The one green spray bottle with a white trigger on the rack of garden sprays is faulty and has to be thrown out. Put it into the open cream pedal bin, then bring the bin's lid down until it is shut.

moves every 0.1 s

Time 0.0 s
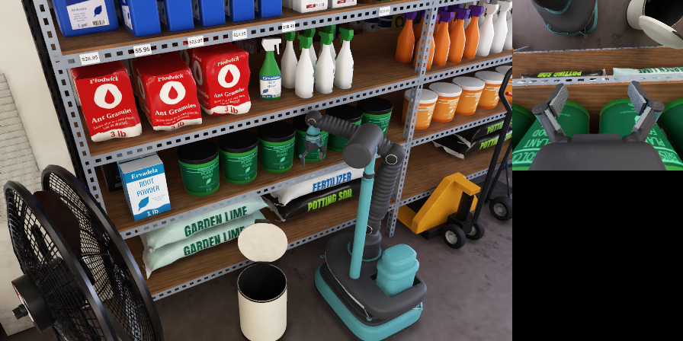C533 R561772685499600500411500455096e646743652

hold
R501501500502498499500
R501503501506496498500
R502506502510494497500
R503508502513492496500
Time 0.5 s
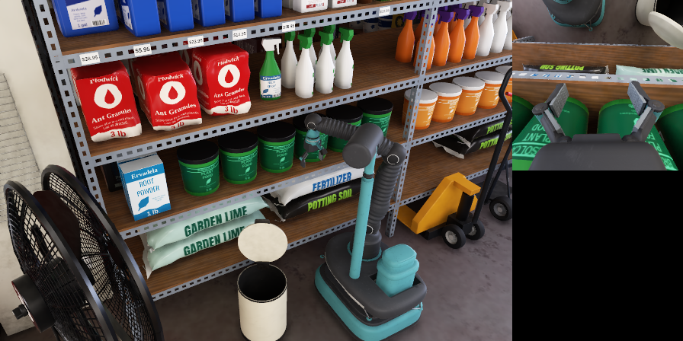C533 R561774686503599510414508449096e647743653

R504508503515490496500
R504508503516489495500
R504508503516489495500
R503508502516490495500
R503508502516490495500
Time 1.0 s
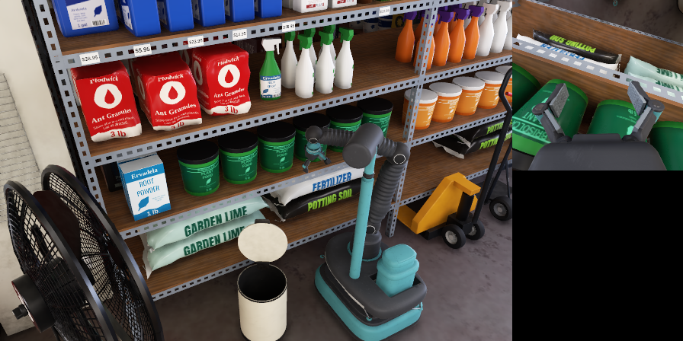C533 R563778687507592540427531440096e653744655

R503509503516489495500
R504509503516489495500
R504508503516490495500
R503507502516490495500
R503506502516489495500
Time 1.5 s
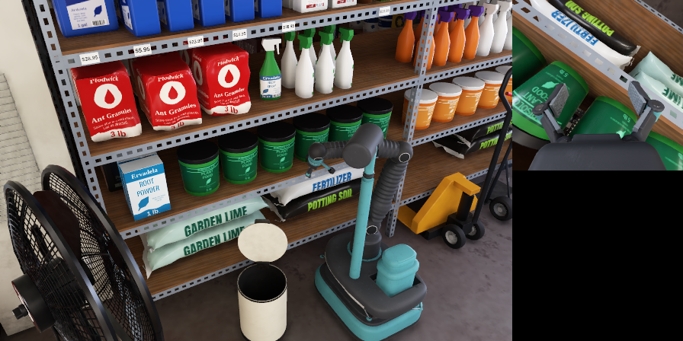C533 R565782689504575566443556440096e658745660

R504504503515490494500
R505502503515490493500
R505500503516491493500
R506497504516491493500
R507495504515492492500
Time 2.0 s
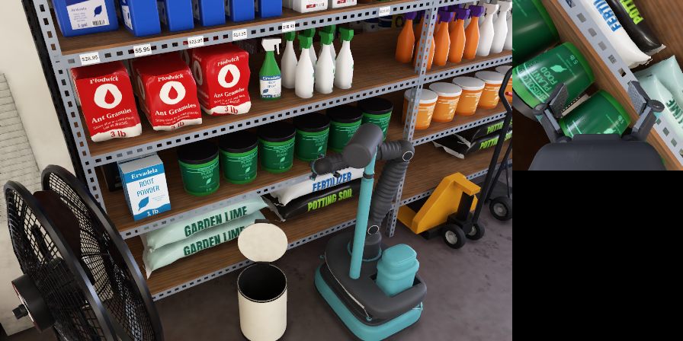C533 R568782691499553585461578451096e661747664

R508492504515492491500
R507490504516493490500
R508487504515493489500
R509484504515494489500
R510482504515495489500
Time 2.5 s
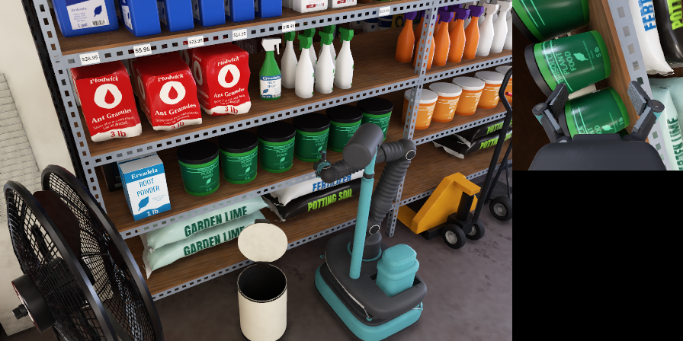C533 R572776693495528596483594471096e665748669

R509480504515495488500
R510477505515496488500
R511474505515496487500
R511473505515497487500
R512471505515498487500
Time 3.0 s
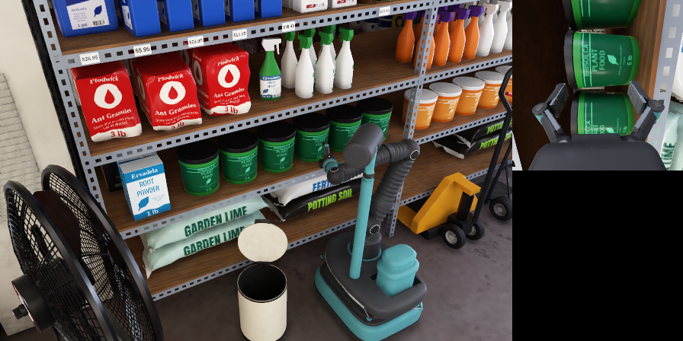C533 R578763695492503600508600497096e671751673

R512468505515498487500
R513466506515499487500
R513465506515500486500
R513463506514500486500
R514461506514500486500
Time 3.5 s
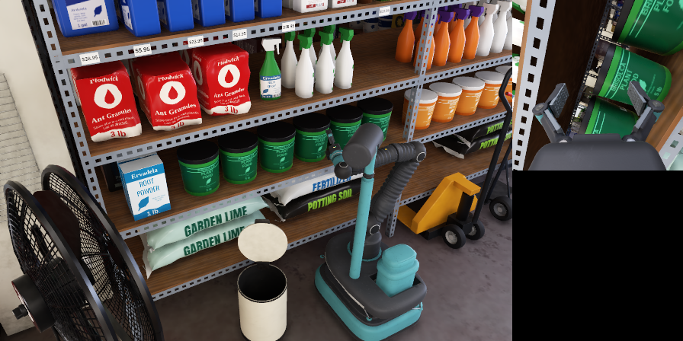C533 R585744698488480597532592523096e680756677

R513460506514501486500
R512460505514501486500
R510460505514500486500
R509459505514500485500
R507459504514499485500
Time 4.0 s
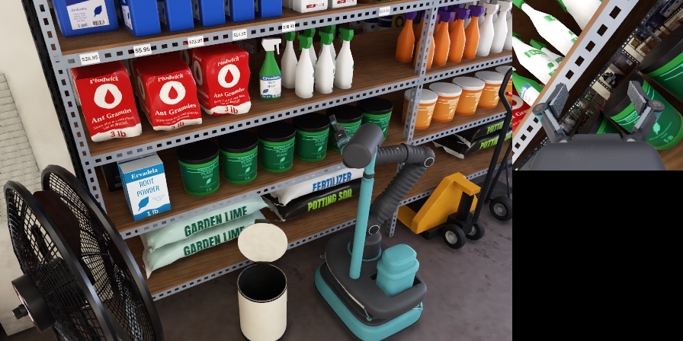C533 R590723701481461590555572542096e691762676

R505459504514499485500
R502459503513498485500
R499459503512498484500
R495459502512497484500
R490460501511496484500
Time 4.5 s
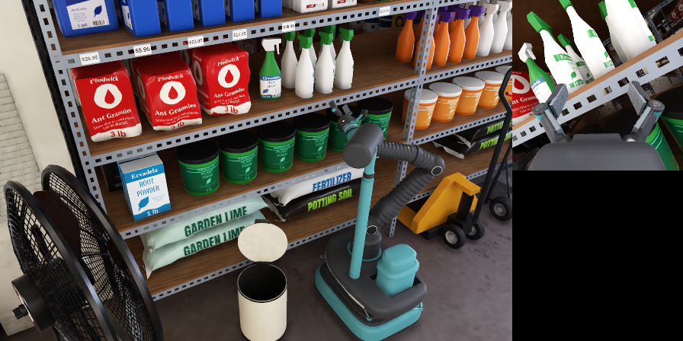C533 R590701702466450579570542557096e698766663

R483460500510495483500
R476461499508494482500
R466464496505492482500
R456468494502491483500
R449473493500491485500
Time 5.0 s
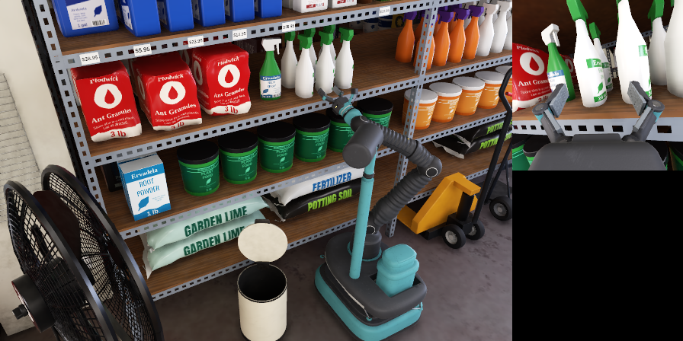C533 R573682701443457570572514568096e689760650

R446478492498491486500
R446481491496492487500
R448482491496492487500
R454484492497493489500
R463487494498494491500
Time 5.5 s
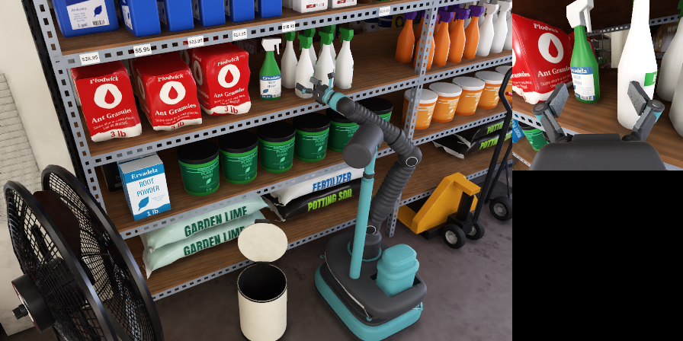C533 R549673697427475564565503576096e666748655

R473491496499495494500
R483494497499497496500
R491496498
R496498499500499499500
hold
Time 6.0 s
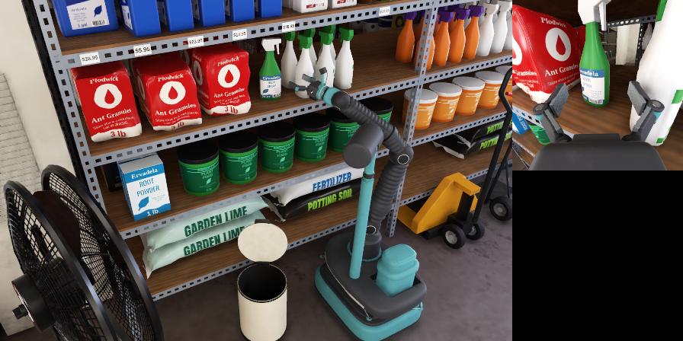C533 R540670696422481560561500579096e657745656

hold
hold
R501498500
R501491500e500491500
R500482500e500482500
R500476501e498477500
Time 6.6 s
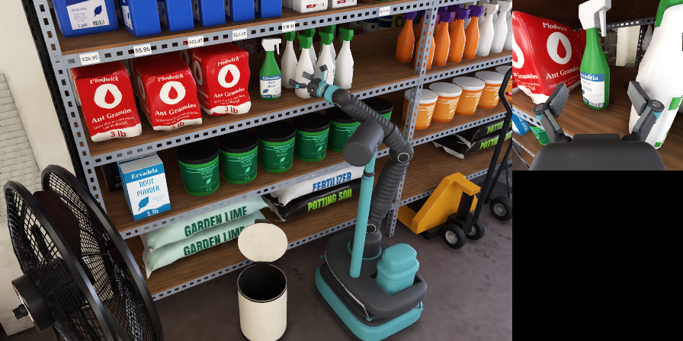C533 R541666696422481560561500579096e657742656

R500475501e496478500
R500477500e498479500
R500480500e500479500
R500481500e502480500
R500485500e505480500
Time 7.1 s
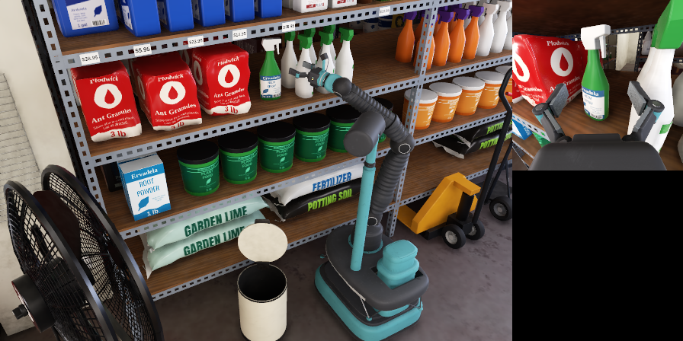C533 R540654696422481560561500579096e656730656

hold
hold
hold
hold
hold
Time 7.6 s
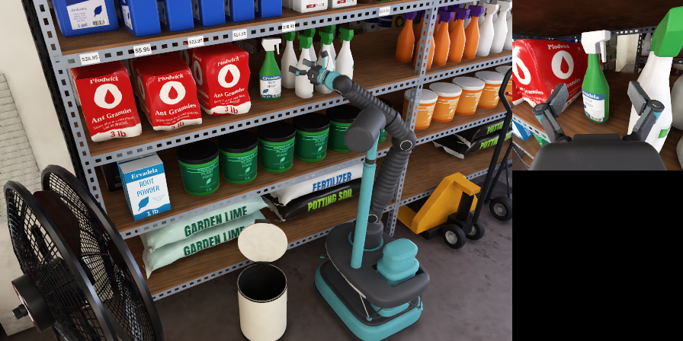C533 R540652696422481560561500579096e657728656

R491497505
R482494511
R471492516
R468490519
R465491521
